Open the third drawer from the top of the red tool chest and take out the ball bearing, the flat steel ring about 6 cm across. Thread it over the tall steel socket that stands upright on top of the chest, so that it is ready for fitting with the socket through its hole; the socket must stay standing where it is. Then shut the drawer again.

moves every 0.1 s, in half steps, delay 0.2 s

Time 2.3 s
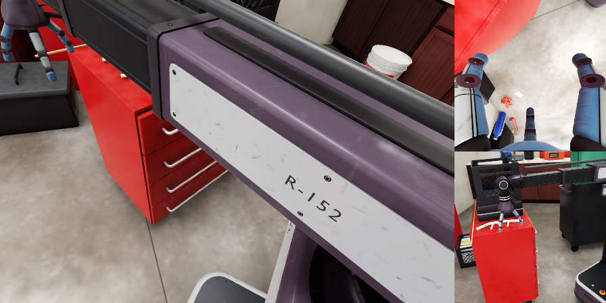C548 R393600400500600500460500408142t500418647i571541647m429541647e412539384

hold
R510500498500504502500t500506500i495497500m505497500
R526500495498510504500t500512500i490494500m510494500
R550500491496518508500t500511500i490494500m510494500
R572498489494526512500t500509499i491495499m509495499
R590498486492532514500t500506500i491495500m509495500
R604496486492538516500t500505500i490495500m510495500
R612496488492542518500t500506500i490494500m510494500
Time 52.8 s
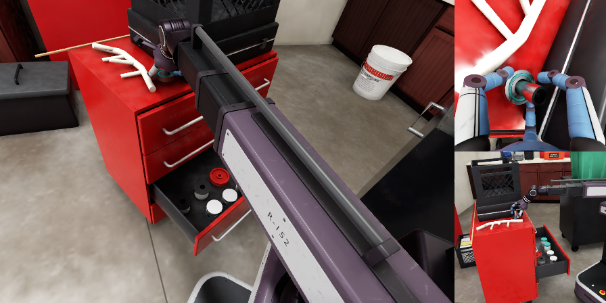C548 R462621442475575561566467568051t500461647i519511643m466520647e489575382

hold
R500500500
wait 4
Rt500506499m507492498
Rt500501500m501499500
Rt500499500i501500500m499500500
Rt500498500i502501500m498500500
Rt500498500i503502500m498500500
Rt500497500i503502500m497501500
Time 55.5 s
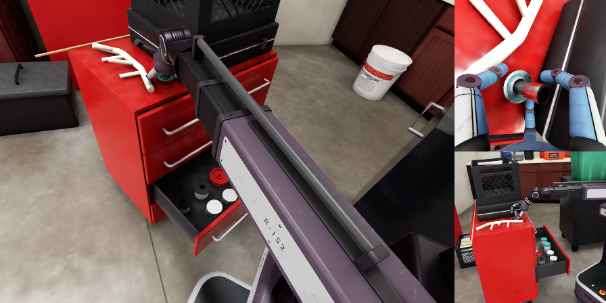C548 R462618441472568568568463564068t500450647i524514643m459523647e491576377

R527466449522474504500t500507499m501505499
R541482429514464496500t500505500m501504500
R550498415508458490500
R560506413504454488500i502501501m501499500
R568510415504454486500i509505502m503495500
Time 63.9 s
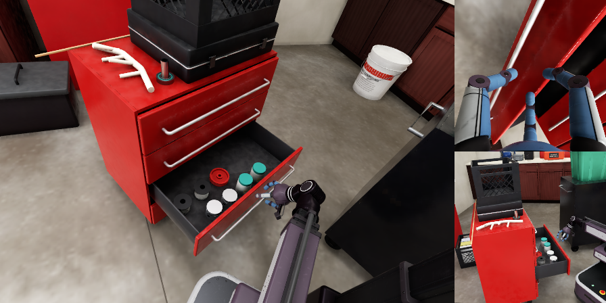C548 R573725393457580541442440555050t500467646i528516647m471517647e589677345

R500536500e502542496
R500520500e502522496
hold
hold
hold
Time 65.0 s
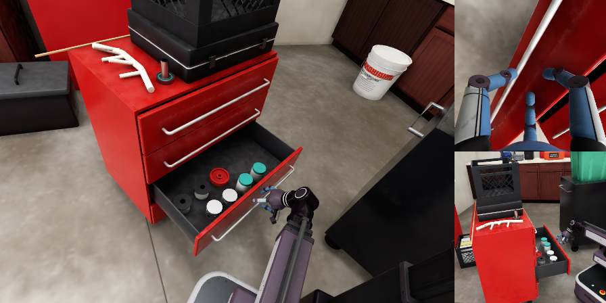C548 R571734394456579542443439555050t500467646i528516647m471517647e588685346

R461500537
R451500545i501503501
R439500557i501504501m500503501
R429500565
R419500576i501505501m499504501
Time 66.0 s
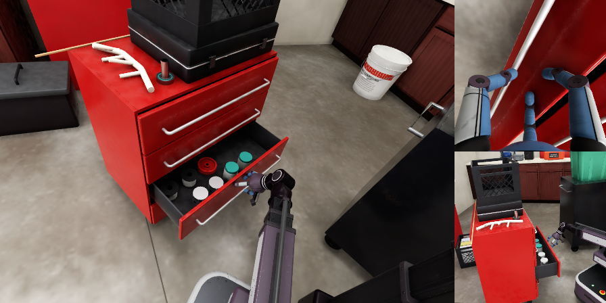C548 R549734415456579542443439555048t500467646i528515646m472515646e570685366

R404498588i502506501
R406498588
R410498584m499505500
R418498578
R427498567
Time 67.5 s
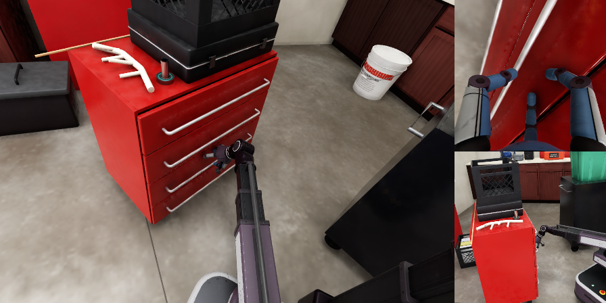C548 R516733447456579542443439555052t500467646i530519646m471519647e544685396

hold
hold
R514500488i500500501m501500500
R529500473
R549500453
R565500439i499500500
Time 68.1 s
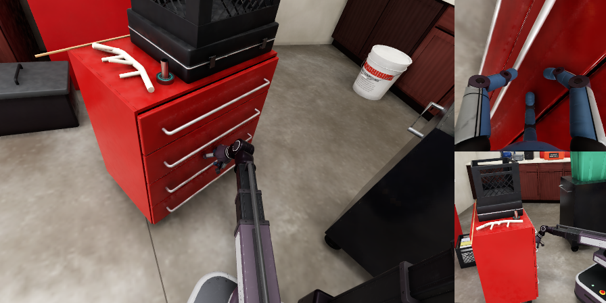C548 R517734446456579542443439554050t500467646i529517647m471516647e545685395

R571500431
R573500431
R561500441
R549500455
R529500471
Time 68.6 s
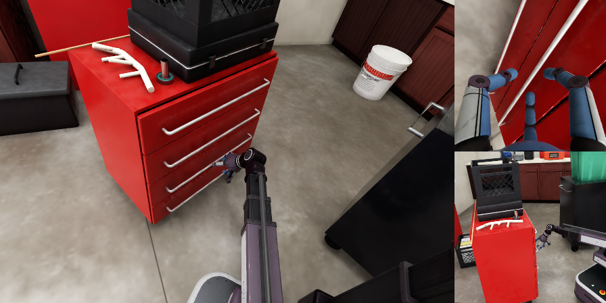C548 R530733433456579543443438555050t500467646i529517647m472516647e556685382

hold
hold
hold
hold
hold
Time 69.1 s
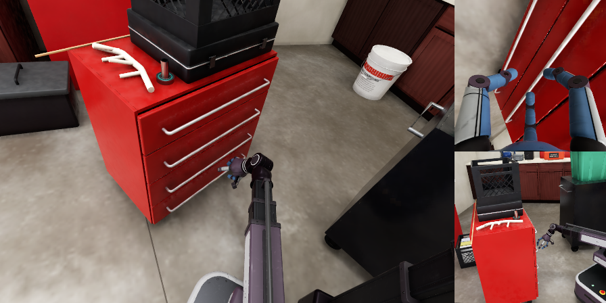C548 R534733430456579542443438555050t500467646i529517647m472516647e559685379

hold
hold
hold
hold
hold
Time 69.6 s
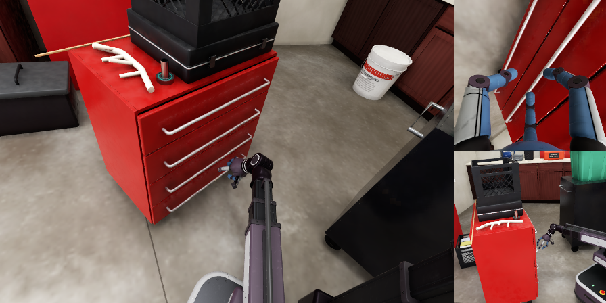C548 R534734430456579542443439555050t500467646i529517647m472516647e559685379

hold
hold
hold
hold
hold
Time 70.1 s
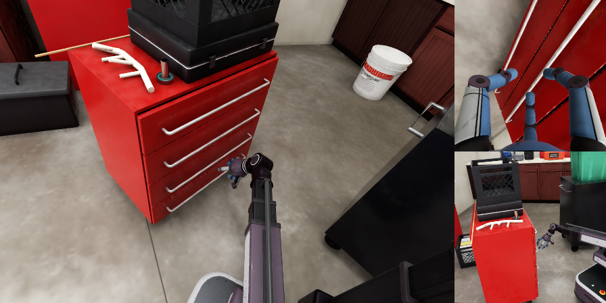C548 R534734430456579542443439555050t500467646i529517647m472516647e559685379

done
